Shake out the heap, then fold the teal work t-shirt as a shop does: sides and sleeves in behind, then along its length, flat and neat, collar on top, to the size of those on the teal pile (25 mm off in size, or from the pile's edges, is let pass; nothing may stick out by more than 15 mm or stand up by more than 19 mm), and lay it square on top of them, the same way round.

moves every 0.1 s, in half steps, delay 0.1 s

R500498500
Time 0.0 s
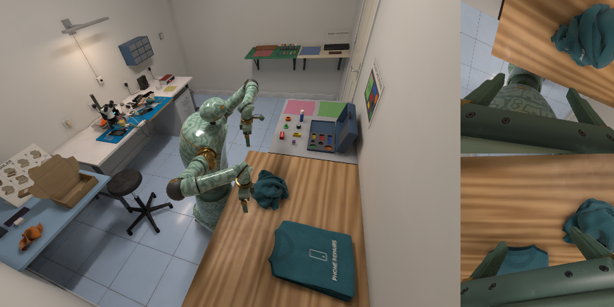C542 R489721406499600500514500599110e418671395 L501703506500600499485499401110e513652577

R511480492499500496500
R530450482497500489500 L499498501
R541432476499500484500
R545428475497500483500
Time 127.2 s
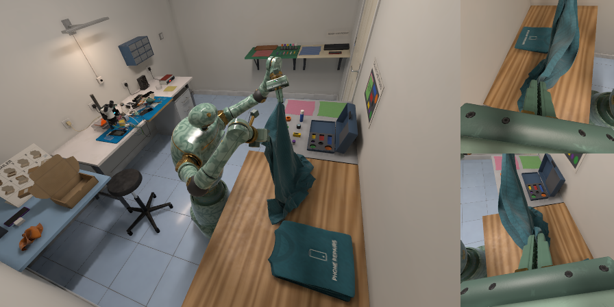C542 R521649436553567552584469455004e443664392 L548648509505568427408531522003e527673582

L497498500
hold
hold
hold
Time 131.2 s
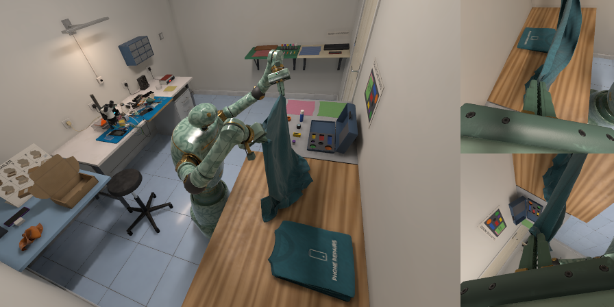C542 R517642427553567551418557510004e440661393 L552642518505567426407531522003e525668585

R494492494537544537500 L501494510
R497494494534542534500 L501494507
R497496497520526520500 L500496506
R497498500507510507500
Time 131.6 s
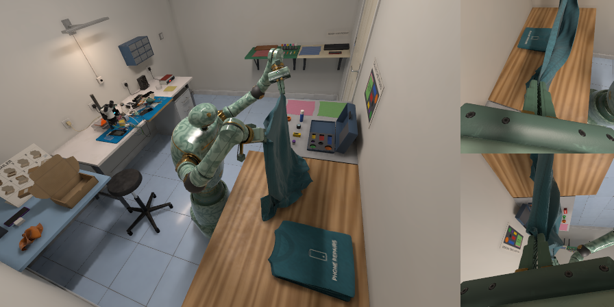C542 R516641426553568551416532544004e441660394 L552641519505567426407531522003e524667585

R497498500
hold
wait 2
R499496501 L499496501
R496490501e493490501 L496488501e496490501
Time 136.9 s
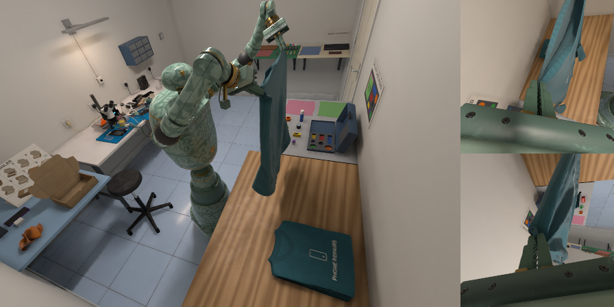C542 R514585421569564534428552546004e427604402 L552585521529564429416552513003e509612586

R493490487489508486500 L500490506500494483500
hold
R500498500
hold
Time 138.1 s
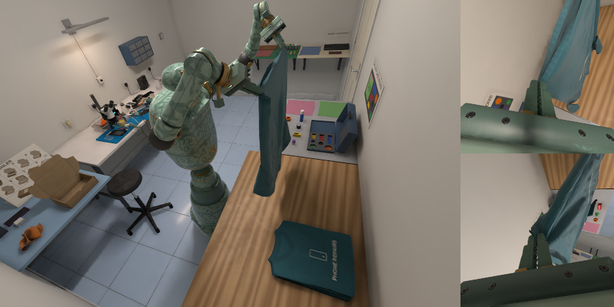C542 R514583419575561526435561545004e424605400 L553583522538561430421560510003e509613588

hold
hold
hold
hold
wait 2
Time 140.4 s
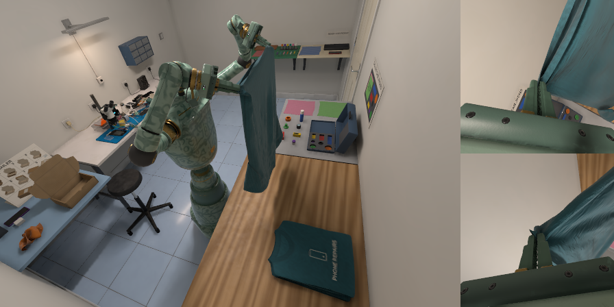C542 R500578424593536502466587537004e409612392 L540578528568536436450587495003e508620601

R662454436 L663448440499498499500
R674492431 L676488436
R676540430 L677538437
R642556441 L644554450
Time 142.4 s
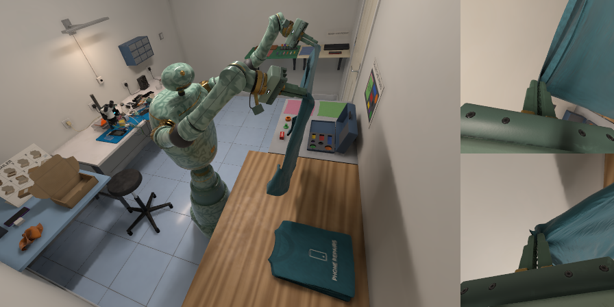C542 R546581406593536502466587537004e440610407 L586581511569535437450587495003e513619573

hold
hold
hold
hold
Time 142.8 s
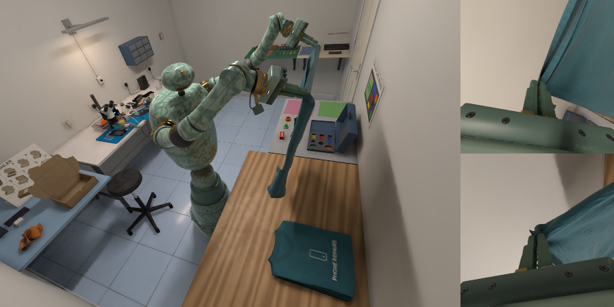C542 R546581406593536502466587537004e440610407 L586581511569535437450587495003e513619573

hold
hold
hold
hold
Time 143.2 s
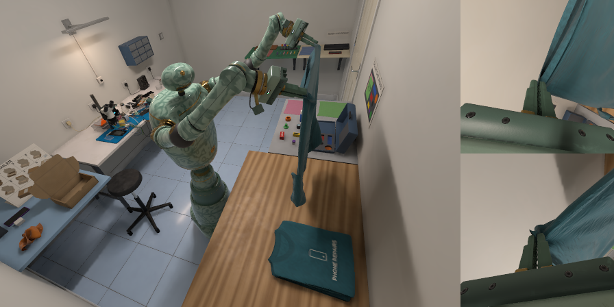C542 R547581406593536502466587537004e440610407 L586581511569535437450587495003e513619573

hold
hold
hold
hold
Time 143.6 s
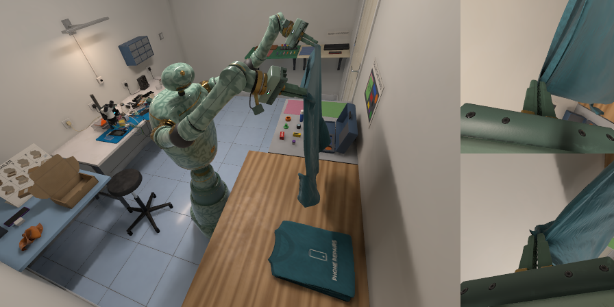C542 R547581406593536502466587537004e440610407 L586581511569535437450587495003e513619573

hold
hold
hold
hold
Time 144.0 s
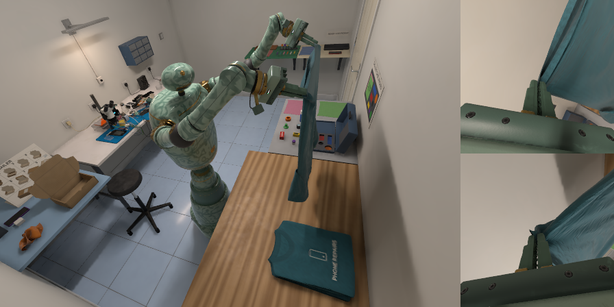C542 R546581406593536502466587537004e440610407 L586581511569535437450587495003e513619573

hold
hold
hold
hold
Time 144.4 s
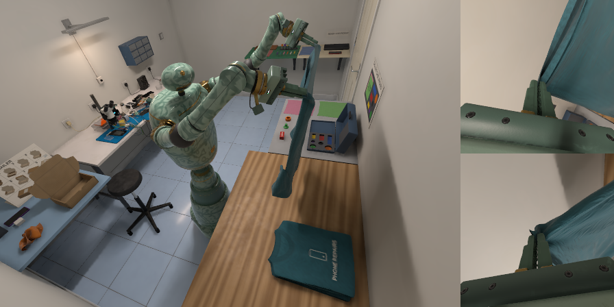C542 R546581406593536502466587537004e440610407 L586581511569535437450587495003e513619573

hold
hold
hold
hold
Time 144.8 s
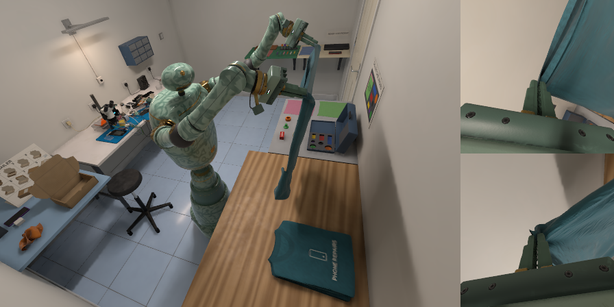C542 R546581406593536502466587537004e440610407 L586581511569535437450587495003e513619573

hold
hold
hold
hold
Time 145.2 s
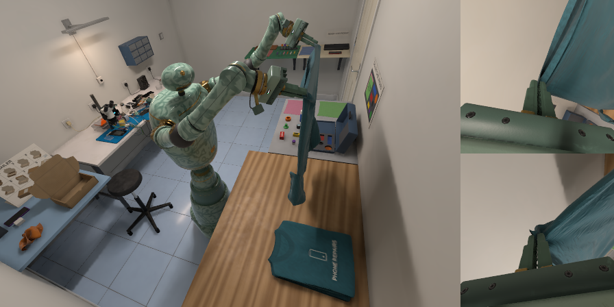C542 R546581406593536502466587537004e440610407 L586581511569535437450587495003e513619573

hold
hold
hold
hold
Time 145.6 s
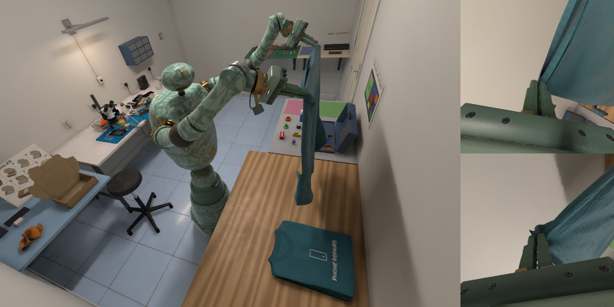C542 R546581406593536502466587537004e440610407 L586581511569535437450587495003e513619573

hold
hold
hold
hold
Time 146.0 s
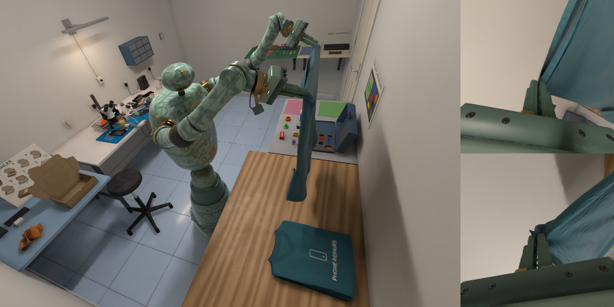C542 R546581406593536502466587537004e440610407 L586581511569535437450587495003e513619573

hold
hold
hold
hold
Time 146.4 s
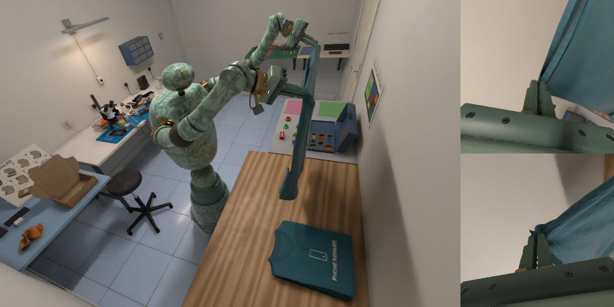C542 R546581406593536502466587537004e440610407 L586581511569535437450587495003e513619573

hold
hold
hold
hold
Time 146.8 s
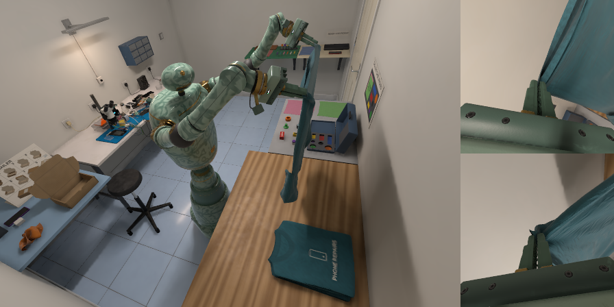C542 R546581406593536502466587537004e440610407 L586581511569535437450587495003e513619573

hold
hold
hold
hold
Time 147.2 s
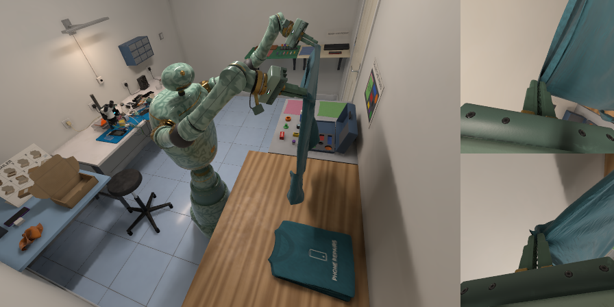C542 R546581406593536502466587537004e440610407 L586581511569535437450587495003e513619573

hold
hold
hold
hold
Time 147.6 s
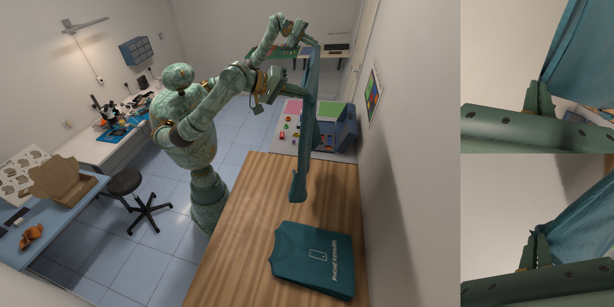C542 R546581406593536502466587537004e440610407 L586581511569535437450587495003e513619573

hold
hold
hold
B501500500
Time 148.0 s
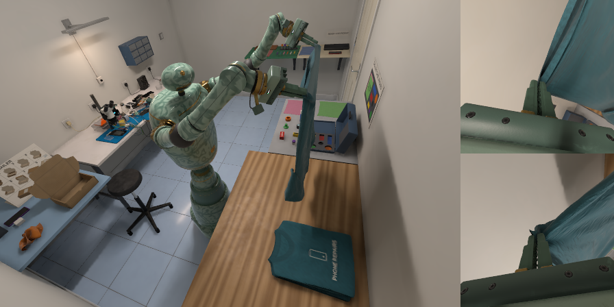C542 R546581406593536502466587537004e440610407 L586581511569535437450587495003e513619573

B503499500
B507498500
B511497500
B514496500
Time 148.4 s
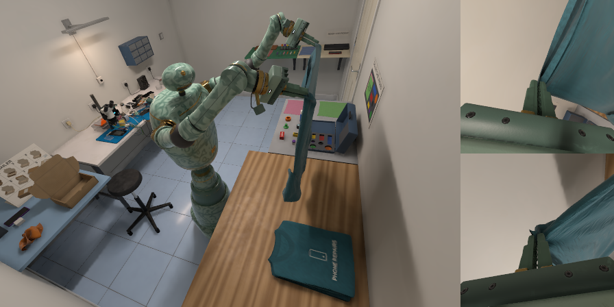C542 R548581404593536502466587536004e443610405 L588581509569535436451587494003e515619571

B517495500
B519495500
B520495500
B522494500
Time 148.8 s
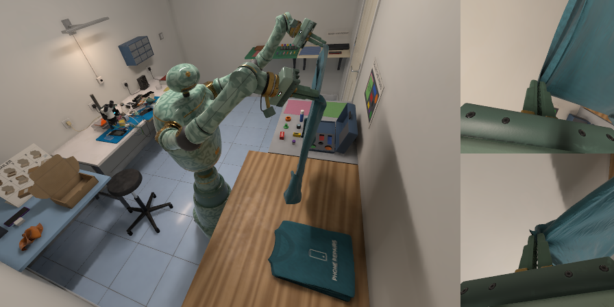C542 R556581399593536502466587537004e449610400 L596581504569535437450587495003e522619566

B523493500
B523493500
B522494500
B521495500
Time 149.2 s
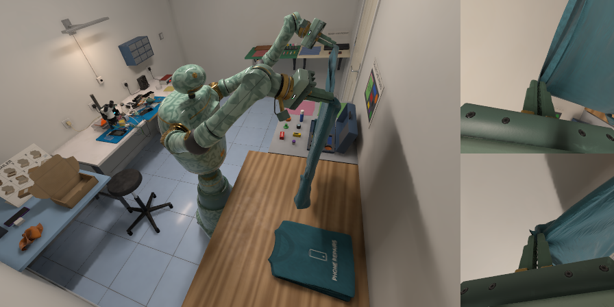C542 R564582392593536502466587537004e458610394 L604581497569535437450587495003e531619560

B519495500
B517495500
B514496500
B511497500
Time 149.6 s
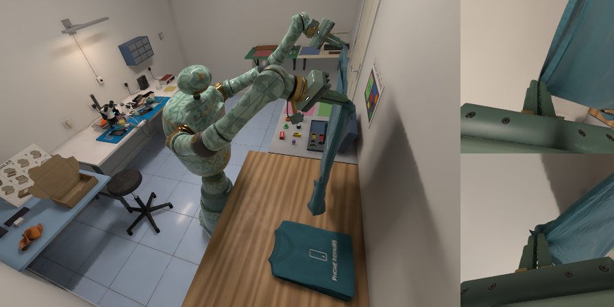C542 R571582388593536502466587537004e464610389 L611581493569535437450587495003e537619555

B507498500
B503499500
hold
hold
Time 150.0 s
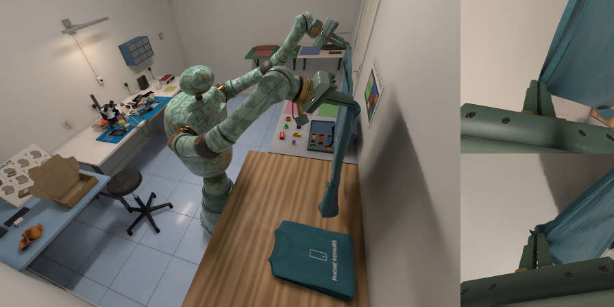C542 R572582387593536502466587537004e466610388 L612581492569535437450587495003e539619554

hold
hold
hold
hold
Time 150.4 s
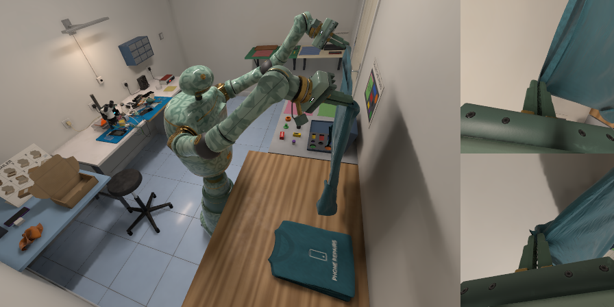C542 R572582387593536502466587537004e466610388 L612581492569535437450587495003e539619554

R497498500500500500500 L497498500
hold
hold
R497498500
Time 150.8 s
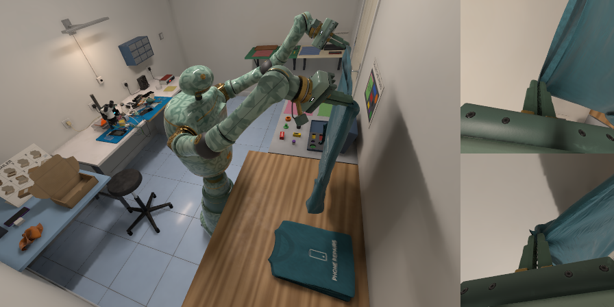C542 R572582387593536502466587537004e466610388 L612581491569535437450587494003e539619554

L499498504
hold
hold
hold
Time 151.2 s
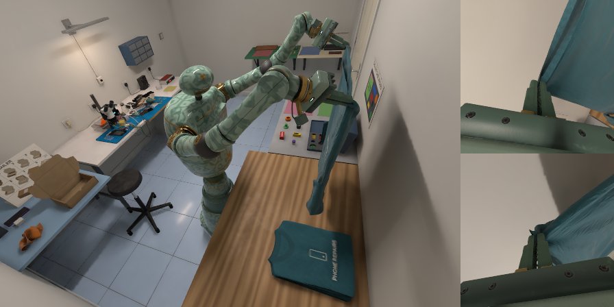C542 R572582387593536502466587536004e466610388 L612581492569535437450587494003e539619554

hold
hold
hold
hold
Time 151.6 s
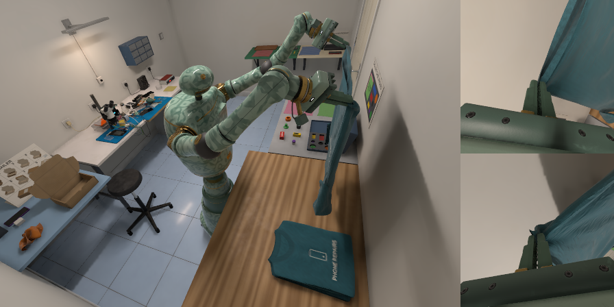C542 R572582387593536502466587536004e466610388 L612581492569535437450587494003e539619554

hold
hold
hold
hold
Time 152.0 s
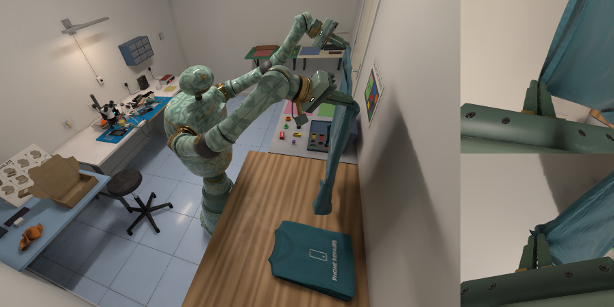C542 R572582387593536502466587536004e466610388 L612581492569535437450587494003e539619554

hold
hold
hold
hold
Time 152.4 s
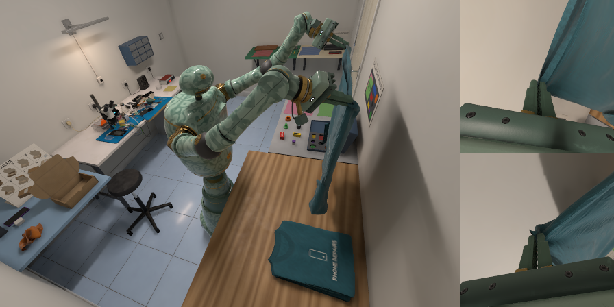C542 R572582387593536502466587536004e466610388 L612581492569535437450587494003e539619554

hold
hold
hold
hold
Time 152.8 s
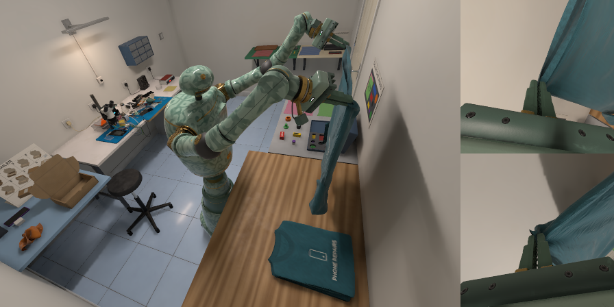C542 R572582387593536502466587536004e466610388 L612581492569535437450587494003e539619554

hold
hold
hold
hold
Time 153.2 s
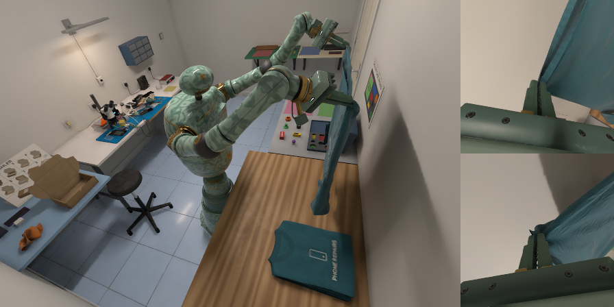C542 R572582387593536502466587536004e466610388 L612581492569535437450587494003e539619554

hold
hold
hold
hold
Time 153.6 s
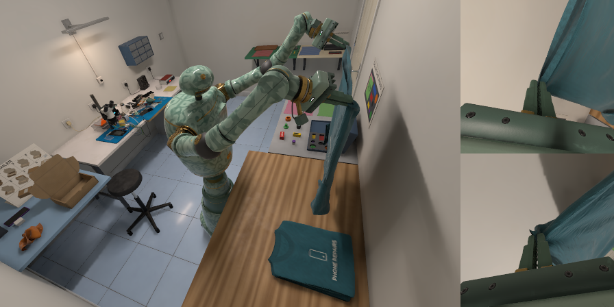C542 R572582387593536502466587536004e466610388 L612581492569535437450587494003e539619554

hold
hold
hold
hold
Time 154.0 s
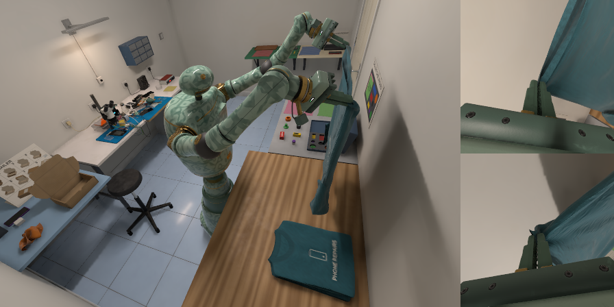C542 R572582387593536502466587536004e466610388 L612581492569535437450587494003e539619554

hold
hold
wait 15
R531516494493506493500 L533516499501494490500
R565534489483512486500 L565532495502490479500
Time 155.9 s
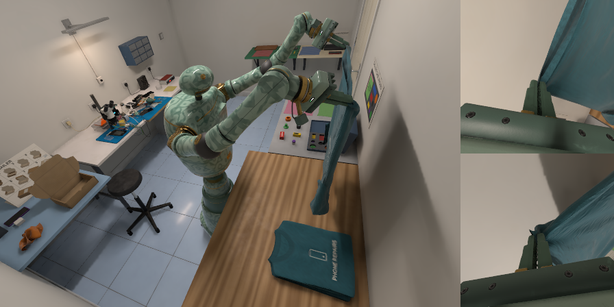C542 R573582387594535501467587536004e467611389 L613581492569534437451587494003e539620553

R581542488482514484500 L582542492503488475500
R581540488483516483500 L585542492503486475500
R576538489482516482500 L579538495503486475500
R572536490480514483500 L575536496504486473500
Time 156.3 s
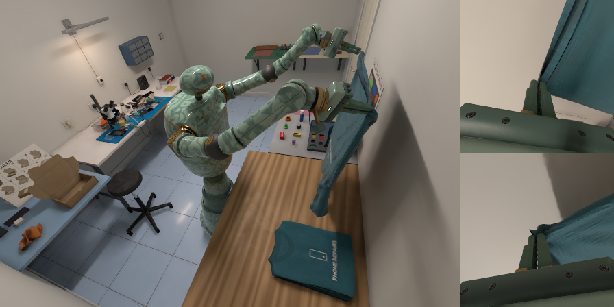C542 R590591385596524488480594527004e476618393 L630591489580523444468594493003e541627549

R574538489480514483500 L576538495504486473500
R569544490483514483500 L572542496502486476500
R535558496 L535558502499492487500
R492570503501500499500 L491574508497502500500
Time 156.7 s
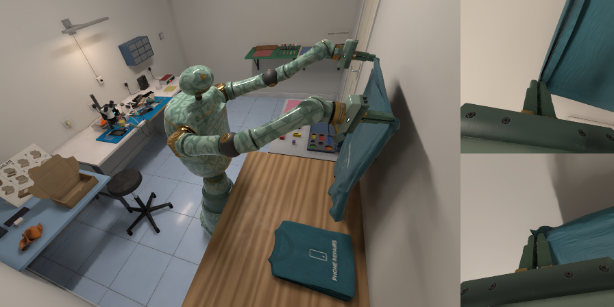C542 R606601384597510478493599515004e485625400 L646600488587510452485599493003e541632544

R452570514513490504500 L456576518496510513500
R431564524518486510500 L435570525494514520500e505574588
R428556527520486514500 L428562527497514523500e498554583
R431552527517488517500 L432558528498512524500
